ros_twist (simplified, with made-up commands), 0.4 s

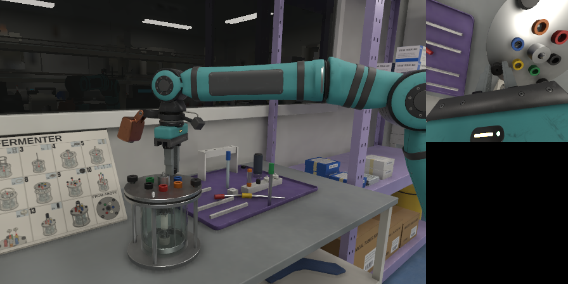R 682 452 990, 0 0 -100, -55 83 0, 23. Base. Camera 18 842 1212, 77 -61 -19, -62 -78 2

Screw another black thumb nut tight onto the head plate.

twist: {linear: {x: 0.000, y: 0.000, z: -0.001}, angular: {x: 0.01, y: -0.01, z: -2.01}}
gripper: {position: 0.000}
cmd_vel: {linear: {x: 0.000, y: 0.000}, angular: {z: 0.000}}
